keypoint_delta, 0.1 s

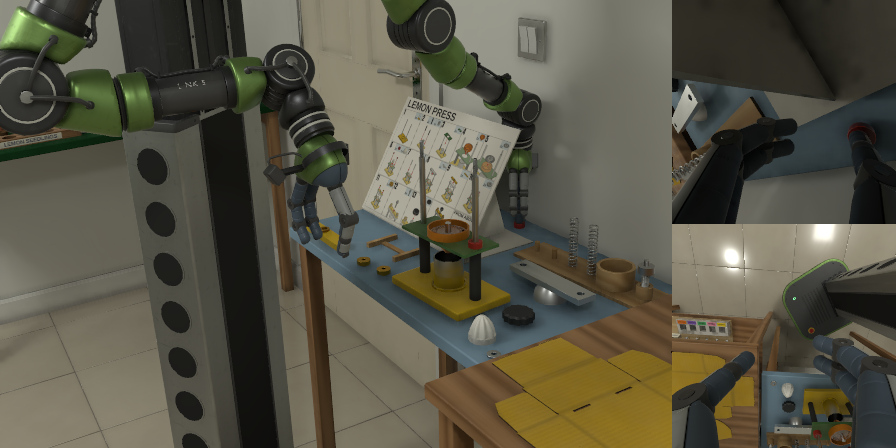R -44 452 1086, 0 100 0, -60 0 80, 60, tips 0 -39 145, 12 37 146, -12 38 147. L 362 671 1694, -9 87 -49, 20 50 85, 57, tips 0 78 145, 12 4 138, -12 4 138. Base. Camera 732, -2 37 93, 100 7 0

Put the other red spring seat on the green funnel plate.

R500500500503500497498500504t500499500i500500500m500500500 L515501473489498504480505513t500499500i500500500m500499500 B500500500
